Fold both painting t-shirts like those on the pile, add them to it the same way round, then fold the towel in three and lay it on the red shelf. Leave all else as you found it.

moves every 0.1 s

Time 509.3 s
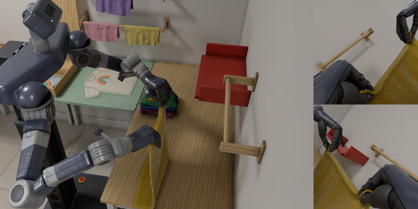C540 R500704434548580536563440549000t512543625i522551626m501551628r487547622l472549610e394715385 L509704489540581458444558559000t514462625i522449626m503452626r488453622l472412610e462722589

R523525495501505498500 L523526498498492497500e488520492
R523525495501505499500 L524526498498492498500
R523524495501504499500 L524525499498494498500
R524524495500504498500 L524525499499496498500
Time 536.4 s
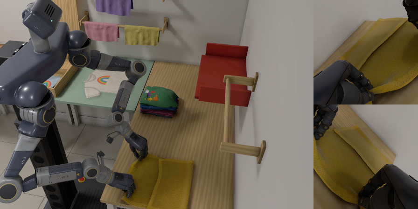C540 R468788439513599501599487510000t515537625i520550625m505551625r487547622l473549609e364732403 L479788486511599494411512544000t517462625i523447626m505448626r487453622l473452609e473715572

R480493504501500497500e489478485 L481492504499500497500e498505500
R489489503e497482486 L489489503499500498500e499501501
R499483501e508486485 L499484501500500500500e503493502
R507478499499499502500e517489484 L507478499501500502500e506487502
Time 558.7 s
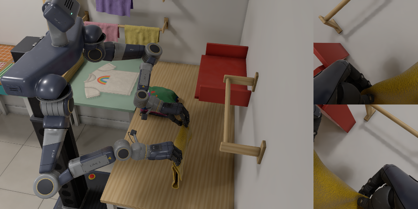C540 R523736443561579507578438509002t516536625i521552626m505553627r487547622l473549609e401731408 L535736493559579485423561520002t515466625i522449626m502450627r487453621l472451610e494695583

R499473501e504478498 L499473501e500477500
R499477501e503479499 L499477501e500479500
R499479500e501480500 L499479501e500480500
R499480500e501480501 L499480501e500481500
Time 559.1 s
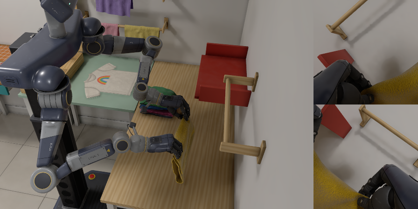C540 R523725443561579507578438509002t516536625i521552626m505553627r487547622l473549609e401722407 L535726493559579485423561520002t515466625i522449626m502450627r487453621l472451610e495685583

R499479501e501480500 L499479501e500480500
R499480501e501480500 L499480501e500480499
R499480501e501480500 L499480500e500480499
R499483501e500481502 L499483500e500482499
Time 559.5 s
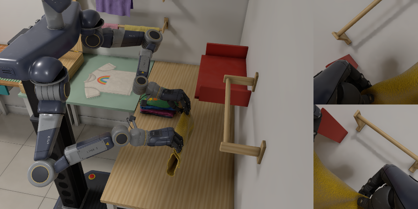C540 R523717443561579507578438509002t516536625i521552626m505553627r487547622l473549609e401713407 L535717493559579485423561520002t515466625i522449626m502450627r487453621l472451610e495676583

R499489500e499486503 L499489501e499486499
Re499494501
hold
hold
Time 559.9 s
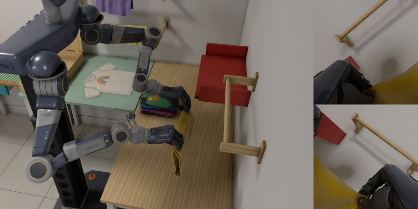C540 R523714443561579507578438509002t516536625i521552626m505553627r487547622l473549609e401709408 L535714493559579485423561520002t515466625i522449626m502450627r487453621l472451610e494673583

hold
hold
hold
hold
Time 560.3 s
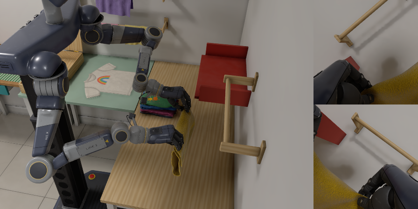C540 R523714443561579507578438509002t516536625i521552626m505553627r487547622l473549609e401709408 L535714493559579485423561520002t515466625i522449626m502450627r487453621l472451610e494673583

hold
hold
hold
hold
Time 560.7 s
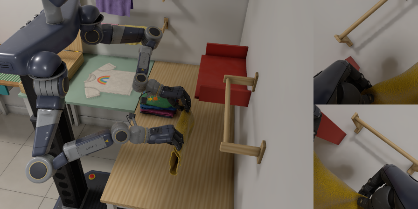C540 R523714443561579507578438509002t516536625i521552626m505553627r487547622l473549609e401709408 L535714493559579485423561520002t515466625i522449626m502450627r487453621l472451610e494673583

hold
hold
hold
hold
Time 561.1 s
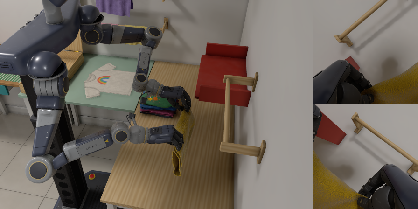C540 R523714443561579507578438509002t516536625i521552626m505553627r487547622l473549609e401709408 L535714493559579485423561520002t515466625i522449626m502450627r487453621l472451610e494673583

hold
hold
hold
hold
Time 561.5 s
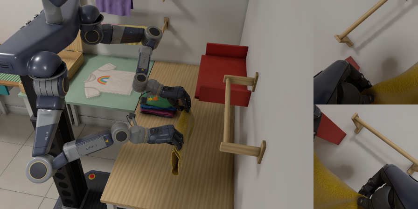C540 R523714443561579507578438509002t516536625i521552626m505553627r487547622l473549609e401709408 L535714493559579485423561520002t515466625i522449626m502450627r487453621l472451610e494673583

hold
hold
hold
hold
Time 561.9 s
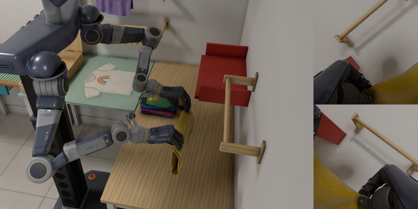C540 R523714443561579507578438509002t516536625i521552626m505553627r487547622l473549609e401709408 L535714493559579485423561520002t515466625i522449626m502450627r487453621l472451610e494673583

hold
R496490504 L497490503
R495481507500500499500 L495481506500499499500
R494477508 L494477508
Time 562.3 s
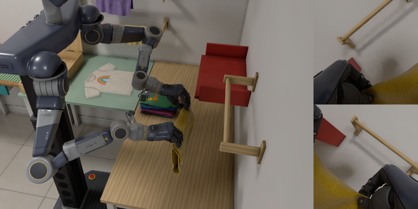C540 R522710444562579507578438509002t516536625i521552626m505553627r487547622l473549609e401709408 L534710494559579485423561519002t515466625i522449626m502450627r487453621l472451610e494672584

R495477508500500499500 L494477508499499498500e501488507
R496477509500500498500 L495477509
R496477510 L496477509500499499500
R496477511500500499500 L496477510500499499500
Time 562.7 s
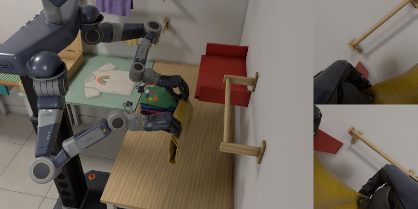C540 R521700448563577507577437509002t516536625i521552626m505553627r487547622l473549609e405709407 L532700498561578485424563518002t515466625i522449626m502450627r487453621l472451610e494667587

R496476511500500499500 L496476511500499498500e499486510
R497476512500500498500 L496476513
R497475513 L497475513500499498500
R498475515500500498500e524492495 L498475514499499498500
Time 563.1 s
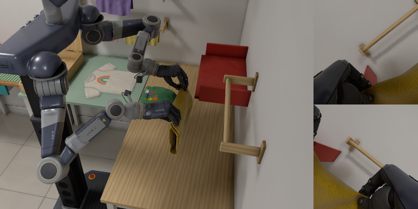C540 R520690453564576507576435509002t516536625i521552626m505553627r487547622l473549609e413707405 L531690503563576486426565517002t515466625i522449626m502450627r487453621l472451610e493661592

R499476516e526491496 L498476515499499498500
R500477517500500498500e528491498 L499477517500499498500
R500477519e530491500 L500477519500498498500
R501479520501500498500e531489502 L501478520
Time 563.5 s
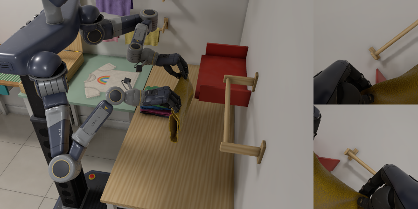C540 R520679460566575507574434509001t516536625i521552626m505553627r487547622l473549609e425703404 L531679510565575487427566515002t515466625i522449626m502450627r487453621l472451610e490656599

R503480522501499498500e532488503 L502480522499499498500
R505480526500499498500 L504481526499499498500
R506480530 L506480530500498498500
R508480534500499498500 L509479533e473489530
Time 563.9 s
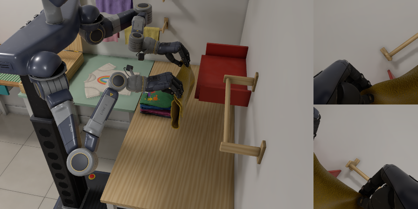C540 R523671472567574508573432509001t516536625i521552626m505553627r487547622l473549609e442697407 L534671522567573488428568513002t515466625i522449626m502450627r487453621l472451610e482652611

R511480537 L511479536499499499500e467486532
R513481538500499498500 L512481539499498498500e464491532
R514481540500499498500 L514482541e463496527
R516483540500499498500 L516483541500499498500e464497522
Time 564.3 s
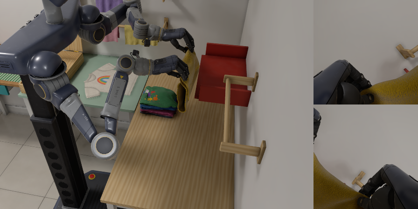C540 R529662489569572510571431510001t516536625i521552626m505553627r487547622l473549609e461688417 L540663538568572489429569512002t515466625i522449626m502450627r487453621l472451610e467648624

R517485539500499498500e530480528 L516484539500499498500e467497519
R518487536501499498500e524482527 L517487537499498498500e472498514
R518490534501499498500 L517489535499498498500
R518493530500499498500 L517493530500499498500
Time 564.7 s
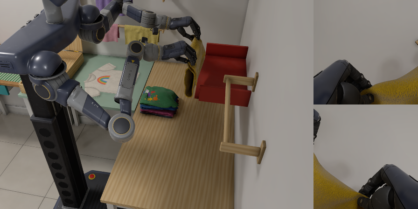C540 R538657506570571511570429511001t516536625i521552626m505553627r487547622l473549609e472680430 L549657556570570490430571509002t515466625i522449626m502450627r487453621l472451610e453646631

R518495526500498498500 L518495526500499498500
R520498522501499498500 L520498523500499498500
R523500519501500497500e507494517 L523500520500500498500e500504500
R527501517500500497500e507493516 L527501518500501497500e507504499
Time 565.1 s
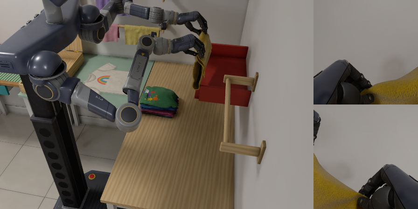C540 R548656517572569512568427511001t516536625i521552626m505553627r487547622l473549609e477677439 L558656567572569490432573509002t515466625i522449626m502450627r487453621l472451610e450648632

R531501515501501497500e506494518 L531501516499501497500e511506496
R533502513501501497500e505494518 L533502514499501498500e515507493
R533502511 L533502511500501498500
R531502507500500498500 L531502507500501497500
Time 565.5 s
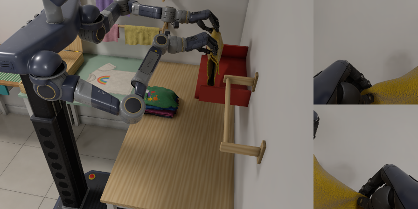C540 R564657523574567511566425511001t516536625i521552626m505553627r487547622l473549609e479674447 L574657573574566488434575510002t515466625i522449626m502450627r487453621l472451610e456650630

R528502503501500497500 L528502503
R526502499501500497500 L525501500500500498500
R524502496 L523502498500500498500
R521503496501501498500 L522503496500500498500
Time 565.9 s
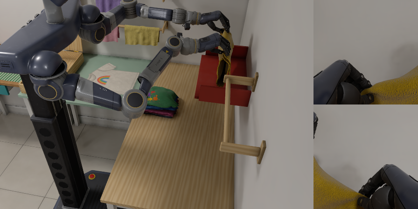C540 R576658524575565511564424510001t516536625i521552626m505553627r487547622l473549609e480672452 L587659574575564487436576510002t515466625i522449626m502450627r487453621l472451610e465653626

R520504495e502495508 L521503495500500498500
R519506496500500498500e502494507 L519504496
R518505495500500498500 L518505496500500498500
R517506495 L517506496
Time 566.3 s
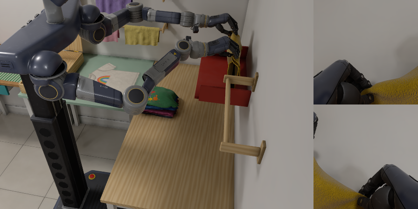C540 R586661523577563511562422509001t516536625i521552626m505553627r487547622l473549609e481670455 L596661573577563487438578510002t515466625i523448626m502450627r487453621l472451610e472656620

R517506495501501499500 L517507495
R517506495 L517506495499500498500
R515506495500500498500 L515505496
R508503497 L509503497
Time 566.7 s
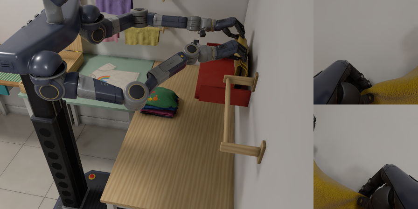C540 R595664521578562510561421509001t516536625i521552626m505553627r487547622l473549609e481669460 L605665571578562486439579510002t515466625i523448626m502450627r487453621l472451610e478661615

hold
hold
hold
R498499498500501500500
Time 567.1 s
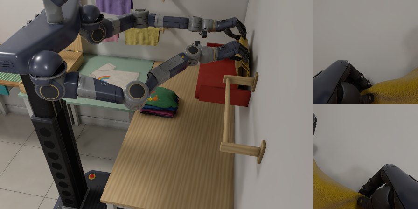C540 R595665521578561511561421509001t516536625i521552626m505553627r487547622l473549609e481669460 L605665571578561487439579510002t515466625i523448626m502450627r487453621l472451610e479661614

hold
hold
L498498498
hold
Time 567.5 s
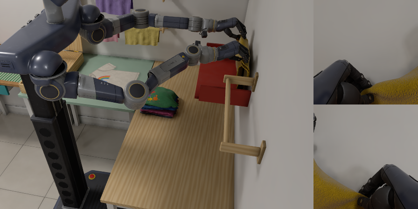C540 R595665521578562510561421508001t516536625i521552626m505553627r487547622l473549609e481669461 L606665571578562487439579510002t515466625i523448626m502450627r487453621l472451610e479661614

hold
hold
hold
L499499499
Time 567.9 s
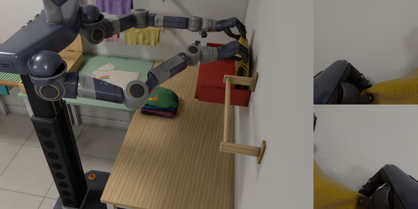C540 R595665521578562510561421508001t516536625i521552626m505553627r487547622l473549609e481669461 L605665570578561487439579510002t515466625i523448626m502450627r487453621l472451610e479661614

hold
hold
hold
hold
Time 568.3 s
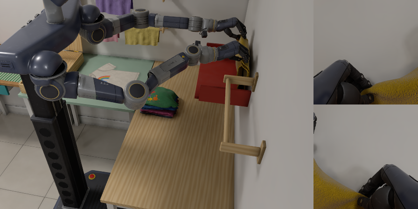C540 R595665521578562510561421508001t516536625i521552626m505553627r487547622l473549609e481669461 L606665570578561487439579510002t515466625i523448626m502450627r487453621l472451610e479661614

hold
hold
hold
hold
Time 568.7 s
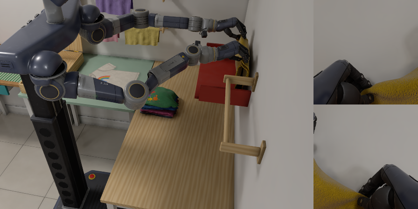C540 R595665521578562510561421508001t516536625i521552626m505553627r487547622l473549609e481669461 L606665570578561487439579510002t515466625i523448626m502450627r487453621l472451610e479661614

hold
hold
hold
R496503499500500501500 L496503499501500500500
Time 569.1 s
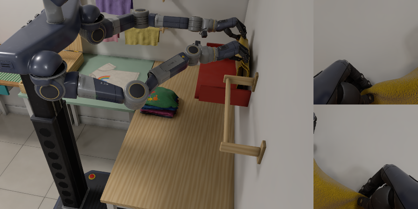C540 R595665521578562510561421508001t516536625i521552626m505553627r487547622l473549609e481669461 L606665570578561487439579510002t515466625i523448626m502450627r487453621l472451610e479661614

R495508499 L495508499501500501500
R494510498500501501500 L495511500
R493510499500501502500 L494511500500499502500
R492511500500501502500 L493511500501500502500
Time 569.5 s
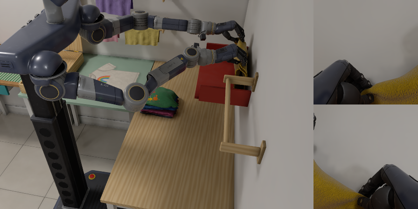C540 R594669521577564509563423508001t516536625i521552626m505553627r487547622l473549609e481672460 L604670571576563488437577510002t515466625i523449626m502450627r487453621l472451610e478664614

R491512500500501502500 L491511500501500502500
R489513500500500503500 L489513500501500503500e497496504
R488513500500500504500 L488513501501500504500e495492506
R486513501500501504500e499504497 L486513502500500504500e494497506
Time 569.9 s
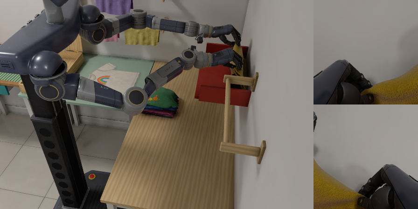C540 R590675521574567509567426507001t516536625i521552626m505553627r487547622l473549609e480675459 L600676572573567489434574511002t515466625i522449626m502450627r487453621l472451610e475663617

R484515502499501504500 L484514501500500504500e493500506
R483515502499501504500 L483514502501500505500e492497507
R483515502500502505500 L483515502501500505500e492495507
R483515502500502505500 L483515502501500505500e493496506
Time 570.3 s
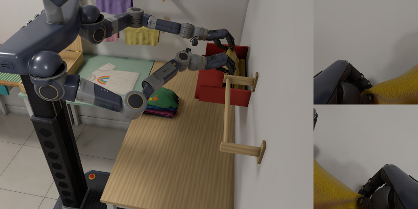C540 R583683523569572506572431506001t516536625i521552626m505553627r487547622l473549609e479679457 L593683573569572489429569512002t515466625i522449626m502450627r487453621l472451610e471662621

R483514502499501505500 L483515502501500505500e493495506
R483515501499501505500 L483514501501500505500e494496505
R484514501500502505500 L484513501501500505500e495496504
R485514502500502505500 L485513501501500504500e495494504
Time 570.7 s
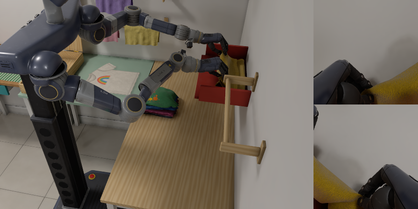C540 R576690524564577505577436505001t516536625i521552626m505553627r487547622l473549609e477682456 L586690574563577490424564513002t515466625i522449626m502450627r487453621l472451610e467661624

R486513502500501505500 L486513502501500504500e495493504
R487512501499501504500 L487512501501500505500e496495503
R488510501499501504500 L489510501500500504500e497497502
R490510501500500504500 L490509500500500504500
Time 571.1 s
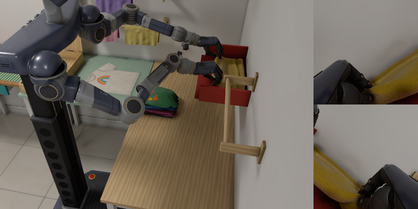C540 R571696525558581503581442504001t516536625i521552626m505553627r487547622l473549609e476684457 L581696575558581491420559513002t515466625i522449626m502450627r487453621l472451610e464660626

R491509501500500503500 L490509500501501504500
R491508500500501503500 L491508500501500503500
R491507500 L492507500500500502500
R494504500500500502500 L494504500500500502500
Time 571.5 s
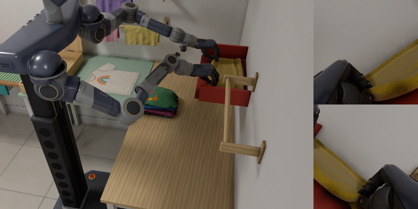C540 R567700526555583503583445504001t516536625i521552626m505553627r487547622l473549609e475686457 L578700576554584491418555514002t515466625i522449626m502450627r487453621l472451610e463658627

R498501499500500501500
hold
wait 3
R498499498
hold
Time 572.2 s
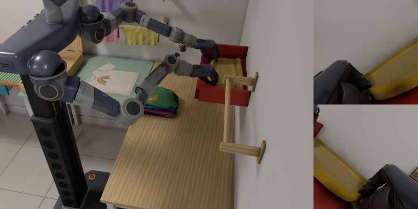C540 R567700526554584503584446504001t516536625i521552626m505553627r487547622l473549609e475686457 L577700576553584491417554514002t515466625i522449626m502450627r487453621l472451610e463657627

R498499498
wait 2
R499500498t503536483i497478490 L498500499500500499500t504464484i496521490m503512493
R498501499t502524490i499488495m500496496r499507501l498507501 L498501499t502475490i498511495m502503496r500493501l499494501
R498502499t500502497i499508499m499509498r499520502l498516502 L498502499t500498498i499491500m501486500r499483501l498484501
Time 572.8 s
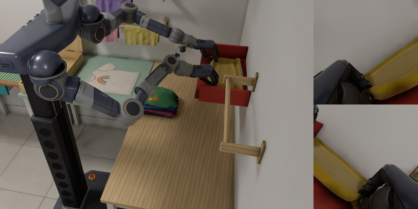C540 R567701526554584503584446504002t517536625i522552626m504553627r487549622l472550609e475687456 L577701576554584491417555514002t515466625i522449626m502450627r487452622l472450610e463659627

R497502500t498484500i499517500m499524501r499525500l499523501 L497501499t500515500i499480500m501477500r500476500l499477500
R497502500t498480500i499520500m500519500r500517499l502521499 L497501499t500518500i499478499m501477500r500483500l501479499
R496501500t499481500i499519499m500514499r502507498l502513498 L496501499t500517500i499481498m502487498r501491499
R495501500t500487499i500509499m500504498r501505499l501507499 L496500500t500506500i499492500m501495499r501493500l502493499
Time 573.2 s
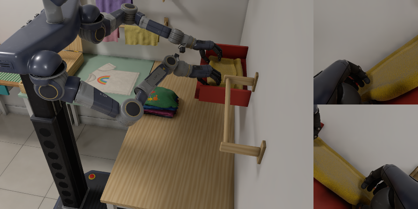C540 R566701526554584503584445504035t515524624i521573626m504575626r487572622l472575610e475687456 L576702576554584491417555514039t515479624i521426625m504425626r487429622l472425610e462660627

R495502499t500488500m500501499 L495501500t500504500i500499500
R495503499t500489501i500499500l500501500 L495501500
R494503500500500500500 L494501500i500501500
R492503500500500499500t500490501 L492500500500500499500t499505501
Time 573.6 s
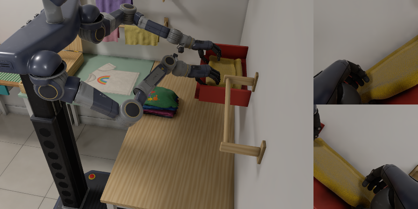C540 R565701526555584503584445504040t515521623i521575625m504576625r487575622l472578609e475688456 L575702576554584491417555514039t515479624i521425625m504424626r488424622l473422609e460661628

R490503501t500489501 L490500501500501498500t499506501
R487502501500500498500 L488500501500500498500t499506501
R485502501t500488501 L486500501500500498500t499507501
R485501501500500499500t500488501 L485499502
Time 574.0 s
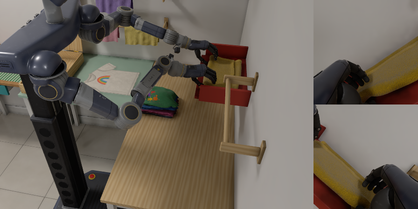C540 R560701527557582503582443504041t515520623i521575625m504576625r487575622l472578609e473690455 L570701577557582491419557514040t515479624i521424625m504424626r488424622l473422609e455665630

R484500502500500499500 L485497501500500499500t500508501
R484498502t500489501 L485495501500500499500
R483497502500500499500t500490501e500501498 L484494502499500499500t500506500
R482495501t500492501 L482492502t500503500
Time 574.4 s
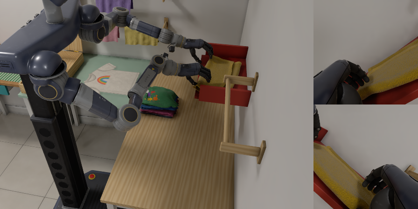C540 R554699528558581503581441504047t515514624i521575625m504576625r487575622l472578609e472692454 L564700578558581491420558513047t515487625i521424625m504424626r488424622l473422609e449667632

R481492501t500495501 L482491501500500499500t500497500
R481491500t500502500 L482490501t500495500
R481491499500499500500t500508500 L482490501e487490505
R481491497t500509499 L482491501t500497499e487488505
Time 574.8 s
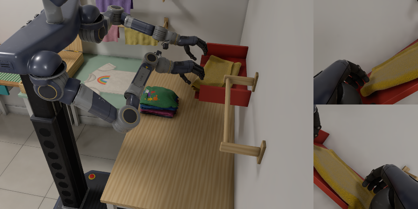C540 R546696529559581503581441504049t515512625i521575625m504576625r487575622l472578609e471693453 L556696579558581491421559513044t515483625i521424625m504424626r488424622l473422609e442664634

R480491495500499500500 L481491500
R480490494 L481490500
R480490493500499500500 L481490500
R479490493500499500500 L481490500
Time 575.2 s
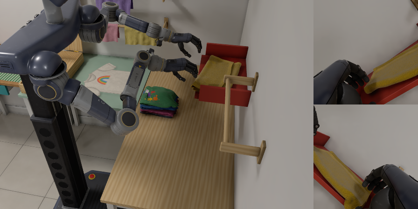C540 R538692527559581504581441505043t515518624i521575625m504576625r487575622l472578609e470695450 L549692580558581491420559513042t515482624i521424625m504424626r488424622l473422609e435661636

R480490493499499500500e499500494 L482490500
R488494495e501498495 L488493500
R496498498
hold
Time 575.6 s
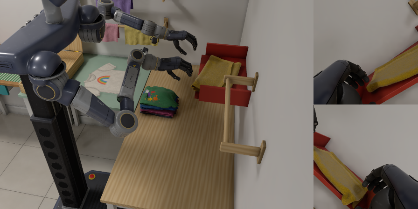C540 R532690525559581504581441507043t515518624i521575625m504576625r487575622l472578609e470695449 L544689580558581491420559513043t515482624i521424625m504424626r488424622l473422609e431658637

hold
hold
hold
hold
